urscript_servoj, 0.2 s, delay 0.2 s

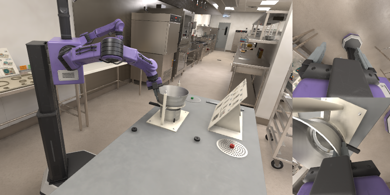R joints 120 53 46 103 65 70 -41, 570 -309 149, 32 -11 -94, -89 32 -33, 7. L joints 111 69 94 100 43 147 155, 465 359 358, 0 0 -100, 0 -100 0, 94. Torso joints 790. Base. Camera 101 -1220 567, 36 85 -38, 93 -36 6
servoj([2.1013, 0.9254, 0.7952, 1.7950, 1.1411, 1.2141, -0.7082]) # right
rq_move(236) # right
servoj([1.9411, 1.2024, 1.6429, 1.7430, 0.7548, 2.5580, 2.7000]) # left
rq_move(0) # left
set_torso([0.790])
set_base([0.000, 0.000, 0.0000])

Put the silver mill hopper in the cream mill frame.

servoj([2.0996, 0.9262, 0.7962, 1.7934, 1.1431, 1.2126, -0.7095]) # right
rq_move(179) # right
servoj([1.9410, 1.2031, 1.6431, 1.7439, 0.7550, 2.5577, 2.7002]) # left
set_base([0.000, 0.000, 0.0002])
